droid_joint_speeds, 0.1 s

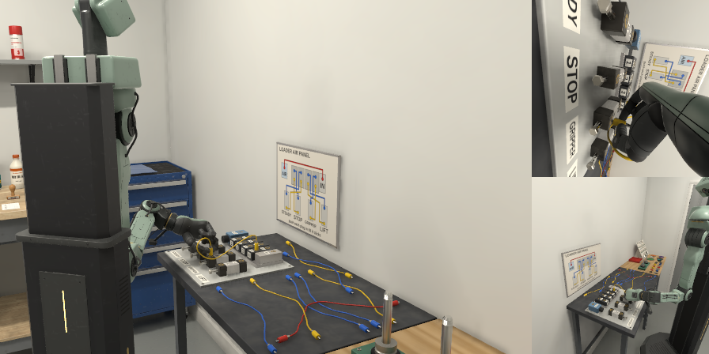R joints -11 -8 117 -66 -95 1, 414 -162 56, -39 -76 -51, 89 -46 0, 0, tips 21 45 128, 24 71 131, 8 54 75, -14 51 67. Torso joints 669. Base. Camera -1187 -768 651, 95 24 -19, 25 -97 0

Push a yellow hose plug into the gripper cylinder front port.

[0.01, -0.01, -0.07, 0.01, 0.04, 0.07, 1.00, 0.000, 0.000, 0.000, 0.000, 0.000, 0.000, 0.000, 0.000, 0.000, 0.000, 0.000, 0.000, -0.001, 0.000, 0.000, 0.00]
